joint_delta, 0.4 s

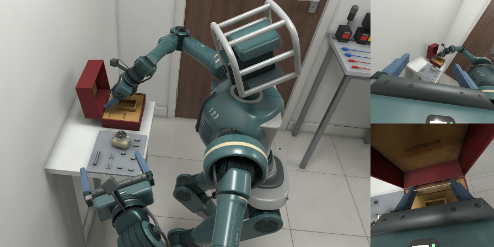R joints 89 47 -83 122 -123 84 73, 502 -156 74, 62 2 -79, 3 -100 0, 85. L joints 12 73 43 98 -39 84 -27, 351 383 347, 46 -88 -13, -88 -47 10, 110. Torso joints 252. Base. Camera 204 858 946, 0 -73 -68, -99 -9 9

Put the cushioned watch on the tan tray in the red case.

R498500499500497499501515 B500500500
